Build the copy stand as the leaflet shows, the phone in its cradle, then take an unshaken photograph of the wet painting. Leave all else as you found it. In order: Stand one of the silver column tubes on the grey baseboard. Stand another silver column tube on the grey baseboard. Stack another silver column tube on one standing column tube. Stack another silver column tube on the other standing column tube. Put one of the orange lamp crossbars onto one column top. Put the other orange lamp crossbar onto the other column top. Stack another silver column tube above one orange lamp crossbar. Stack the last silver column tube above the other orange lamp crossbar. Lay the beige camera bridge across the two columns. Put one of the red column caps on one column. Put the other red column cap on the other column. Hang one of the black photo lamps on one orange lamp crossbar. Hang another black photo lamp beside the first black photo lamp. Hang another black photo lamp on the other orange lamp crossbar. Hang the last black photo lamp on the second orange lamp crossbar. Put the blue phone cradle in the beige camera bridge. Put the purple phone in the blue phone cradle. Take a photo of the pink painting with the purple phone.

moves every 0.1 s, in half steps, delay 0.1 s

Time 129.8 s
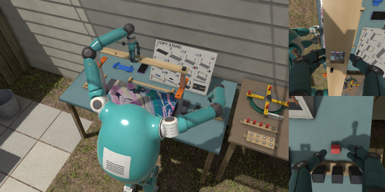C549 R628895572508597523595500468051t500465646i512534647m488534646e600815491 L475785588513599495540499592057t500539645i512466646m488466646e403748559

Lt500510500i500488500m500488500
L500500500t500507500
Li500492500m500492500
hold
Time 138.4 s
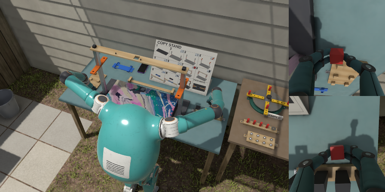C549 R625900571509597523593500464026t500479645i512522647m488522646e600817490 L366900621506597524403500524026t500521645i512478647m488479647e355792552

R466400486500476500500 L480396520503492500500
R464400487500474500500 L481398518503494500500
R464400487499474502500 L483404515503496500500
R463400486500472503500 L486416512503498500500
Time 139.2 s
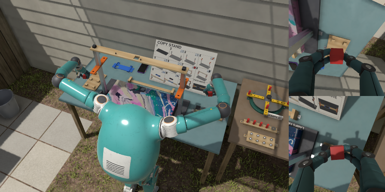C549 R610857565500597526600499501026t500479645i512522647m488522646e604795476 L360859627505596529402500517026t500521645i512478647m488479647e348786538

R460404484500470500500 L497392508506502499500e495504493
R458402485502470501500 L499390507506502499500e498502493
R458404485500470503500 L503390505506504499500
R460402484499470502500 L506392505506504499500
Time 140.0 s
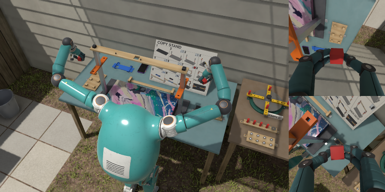C549 R593818559489596525591499542026t500479645i512522647m488522646e602782473 L360815630508593537402500521026t500521645i512478647m488479647e349783539

R454406484500468500500e483468525 L531396506506506499500
R451406485498466499500e478462528 L539396505506508499500
R448408485498466499500 L546402506503510500500
R446408485498464499500e470456532 L556408506500510500500
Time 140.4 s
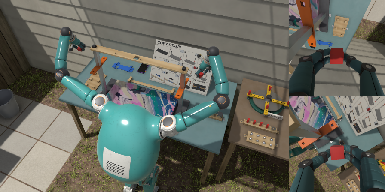C549 R582794555483596521576500565026t500479645i512522647m488522646e598775478 L367789632512590541404500527026t500521645i512478647m488479647e355778547

R446416485498462499500e465446526 L568420505496508502500
R449430488498462499500e462444519 L569440503493508502500
R455446490498464499500e466452511 L566460501492508504500
R462464493498470499500e471462511 L572478498485506506500
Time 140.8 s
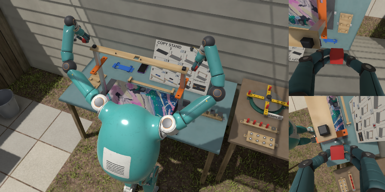C549 R570776552479597515556500583026t500479645i512522647m488522646e591764483 L380772633514591538406500534026t500521645i512478647m488479647e368769556

R467476497500476500500e478472506 L582490496481506508500e564464525
R483492499500486500500e489486504 L574504497481506508500e553470516
L554506496485504506500e539476508
L525506497e519488502
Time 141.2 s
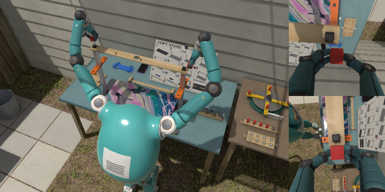C549 R563771550478597510540500592026t500479645i512522647m488522646e586758485 L396769632511596526408500538026t500521645i512478647m488479647e381763561

Le504496501
R500498500 L500500500
hold
hold
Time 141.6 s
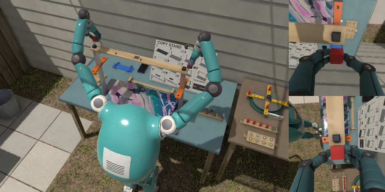C549 R563770550477597510540500592026t500479645i512522647m488522646e586758485 L399770631510597523408500539026t500521645i512478647m488479647e383761562

L500500500i500522491
hold
hold
R485500506 L494500485500502500500
R469500514500502500500 L489500469e460506476
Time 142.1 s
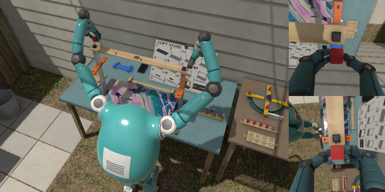C549 R563771550477597510540500592026t500479645i512522647m488522646e586758485 L399770631510597523408500539026t500521645i512478647m488479647e383761562

R459502516500504500500 L484502459501502498500e448506469
R460504515 L484506459e452510470
R475512509 L491512473e465512480
R492520504 L497518490
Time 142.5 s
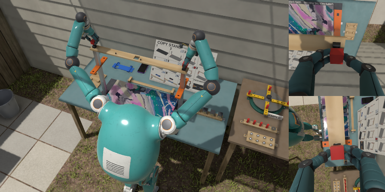C549 R556771553478597511541500591026t500479645i512522647m488522646e584757488 L397771624511597523408500540026t500521645i512478647m488479647e373763556

R500520500 L501520498
R502522501 L500522500
R500510500 L500512500
R500504500
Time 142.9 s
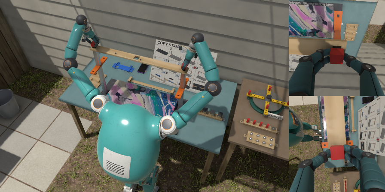C549 R555775554478597511542500591026t500479645i512522647m488522646e586759487 L397775622511597523408501540026t500521645i512478647m488479647e370765555

hold
hold
R500514500 L499514502
R500526500 L499524502
R500520500 L498520499
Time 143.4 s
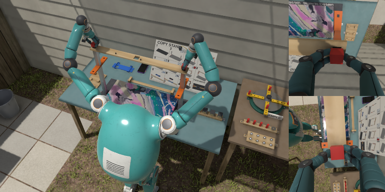C549 R555777554478597511541500591026t500479645i512522647m488522646e587760487 L397777622511597523408501540026t500521645i512478647m488479647e369766554

hold
hold
hold
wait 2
Rt500513495i500488496m500489496 Lt500486495i500512496m500512496
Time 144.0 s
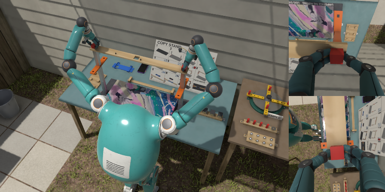C549 R555779554478597511542500591026t500479645i512522647m488522646e588761486 L396779622511597523408501540026t500521645i512479646m488479647e367767554

Rt500501500i500499500m500499500 Lt500499500i500501500m500501500
Rt500499500i500501500m500501500 Lt500501500i500499500m500499500
Rt500498500i500503500m500503500 Lt500502500i500497500m500497500
Rt500497500i500504500m500504500 L500502503t500503500i500496500m500496500
Rt500491500i500508500m500508500 Lt500508500i500492500m500492500
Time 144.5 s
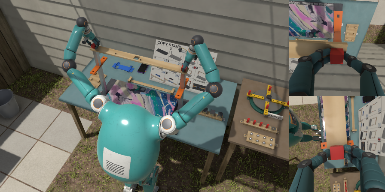C549 R555779554478597511542500591029t500477645i512523647m488524646e588761486 L396779622511597523408501540030t500524646i512477647m488477647e367767554

Rt500488500i500510500m500510500 Lt500511500i500487500m500490500
Rt500491500i500507500m500507500 Li500486500
Lt500505500i500488500
Li500492500
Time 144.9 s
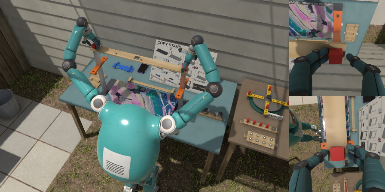C549 R555779554478597511542500591047t500468645i512532647m488532646e588761486 L396779622511597523408501540046t500532646i512470646m488469647e367767554

L500500500
hold
Li500499501
Li500501501
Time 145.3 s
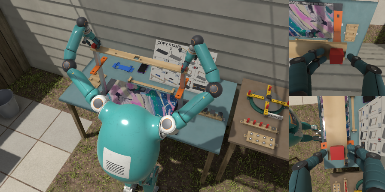C549 R555779554478597511542500591051t500465645i512533647m488534646e588761486 L396779622511597523408501540055t500535646i512461646m488466647e367767554

R503488500 L500490500i500502501
R504466498 L498472499i500503500
R523460493498490496500 L500464497502504501500i500504500
R555476485497476490500e490486497 L500470497503508500500i500504500
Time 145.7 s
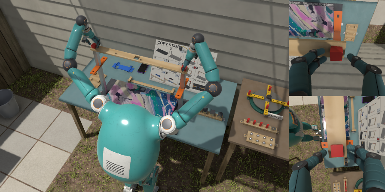C549 R556775553478597510541500591051t500465645i512533647m488534646e587760487 L396775622511597523409501541054t500535646i512462647m488466647e369766555

R575496482495466486500e491480485 L501482498503508500500i500503500
R572508486497464488500e492478481
R562522495499458489500e496490489 L500496500
R560544504499446489500e506510502
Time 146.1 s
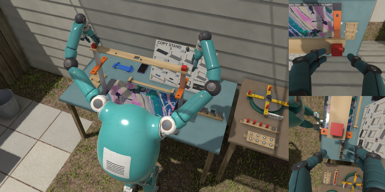C549 R571774550484599503517499598051t500465645i512533647m488534646e584756485 L396772622512596524410500544053t500535646i512465647m488466647e371764555

R558560510500434487500e515522507
R554574515503428487500
R545586517504424488500
R534594522504422488500
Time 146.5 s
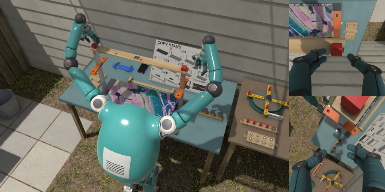C549 R583788552492600498469500595051t500465645i512533647m488534646e587760485 L396772622512596524410500544053t500535646i512465647m488466647e371764555

R526598523506422489500
R521604522506424492500e525538491
R516606518508424493500e524536486
R513608515509424495500e525540484
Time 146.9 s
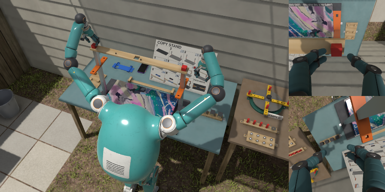C549 R588810557500600500423500563051t500465645i512533647m488534646e593769485 L396772622512596524410500544053t500535646i512465647m488466647e371764555

R509610515509426495500e524542486
R506608512511428496500
R505610509510430497500
R506608505510430500500
